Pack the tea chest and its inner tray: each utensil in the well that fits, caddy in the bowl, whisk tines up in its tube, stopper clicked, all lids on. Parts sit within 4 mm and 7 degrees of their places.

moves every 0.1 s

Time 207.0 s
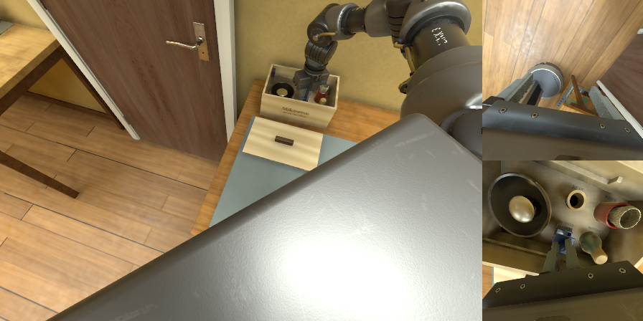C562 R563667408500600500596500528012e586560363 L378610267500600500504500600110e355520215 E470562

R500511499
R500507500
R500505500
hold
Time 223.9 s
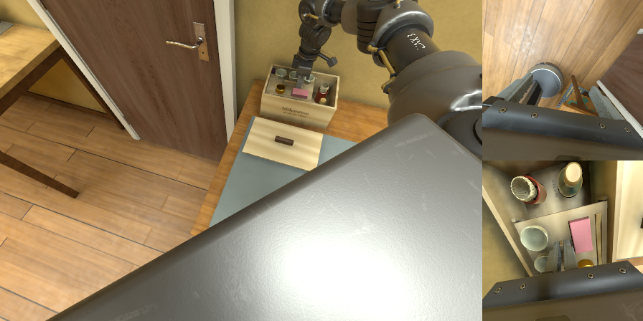C562 R558661419500600500474500403007e573566365 L378610267500600500504500600110e355520215 E470562

R500504500
R501504500
R500505500
R500505499
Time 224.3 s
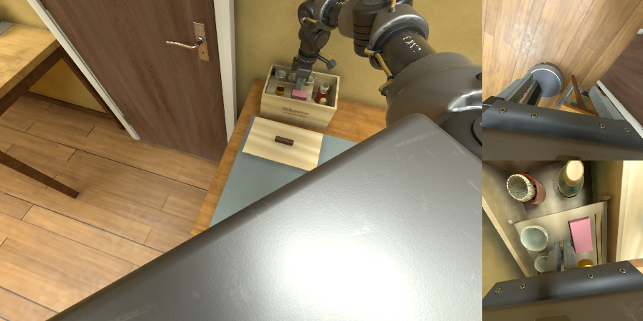C562 R558663419500600500474500403007e572568365 L378610267500600500504500600110e355520215 E470562

R500503499
hold
hold
R500500500500500500510
R500500500500500500507
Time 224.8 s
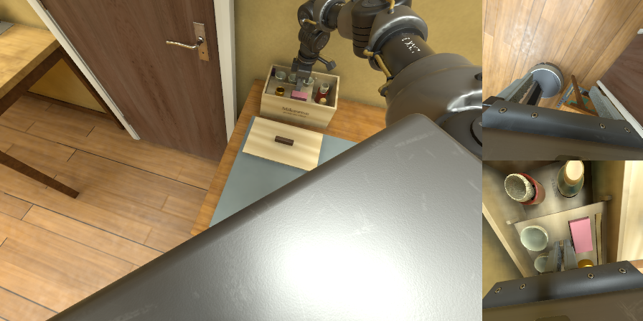C562 R558664419500600500474500403008e572568365 L378611267500600500504500600110e355520215 E470562

hold
hold
R500497500
R500488500
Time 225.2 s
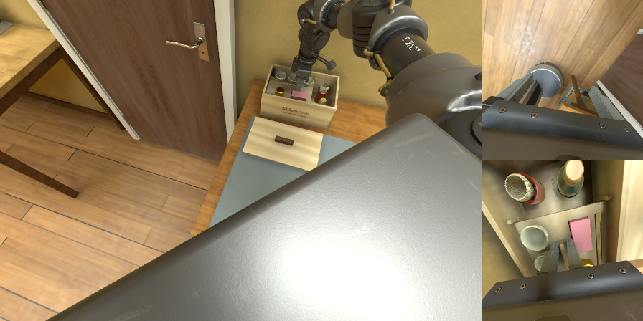C562 R558664419500600500474500403017e572568365 L378611267500600500504500600110e355520215 E470562

R499480497
R496477488
R493479476
R489482462500501500500
